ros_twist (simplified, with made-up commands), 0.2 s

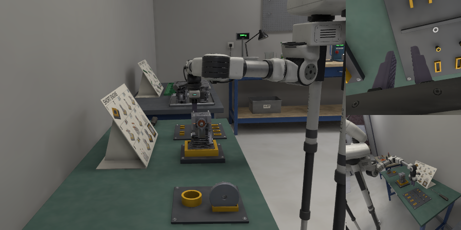R 636 -209 934, 0 0 -100, 0 -100 0, 24. Base. Camera 666 1247 1290, 5 -97 -23, -100 -4 -4

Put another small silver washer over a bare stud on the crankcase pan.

twist: {linear: {x: -0.009, y: -0.185, z: -0.118}, angular: {x: 0.00, y: 0.00, z: 0.00}}
gripper: {position: 0.024}
cmd_vel: {linear: {x: 0.000, y: 0.000}, angular: {z: 0.00}}
